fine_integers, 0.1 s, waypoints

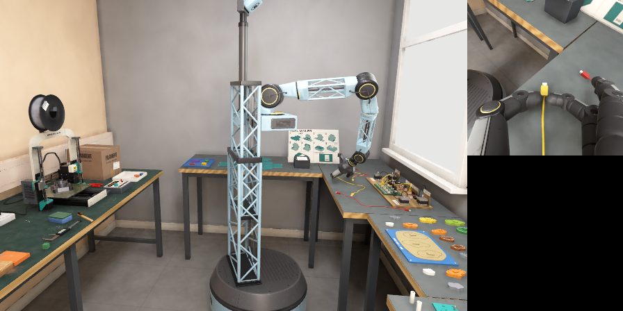R 583 157 31, -18 71 -68, 93 35 12, 6, tips 0 -17 159, 30 95 176, 0 12 160, -30 104 173. Base. Camera -506 -1774 635, 19 96 -21, 98 -19 0
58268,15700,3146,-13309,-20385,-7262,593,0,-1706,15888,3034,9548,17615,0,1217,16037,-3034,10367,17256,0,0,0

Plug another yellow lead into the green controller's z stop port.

59654,12371,7146,-13435,-22146,-6926,0,0,-709,15249,3034,9344,17681,0,-91,15307,-3034,10228,17346,68,0,0
